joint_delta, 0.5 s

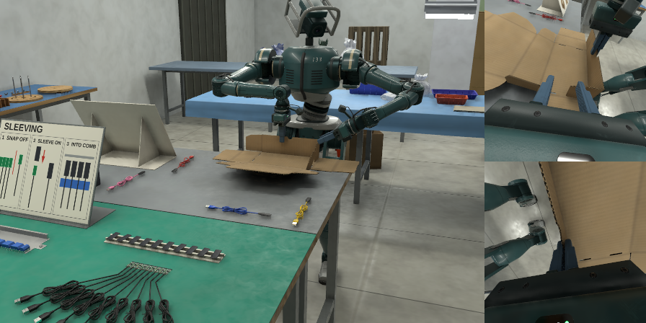R joints 79 22 -91 109 -101 89 -3, 371 -26 873, -1 0 -100, 100 1 -1, 2. L joints 61 61 -76 93 -41 55 -84, 463 170 913, 3 -88 -47, -100 -3 -1, 44. Torso joints 372. Base. Camera 2350 580 1436, -88 -36 -31, -37 93 -2

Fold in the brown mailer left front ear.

R509497490497506496505498 L496330537197554625385561 B500500500
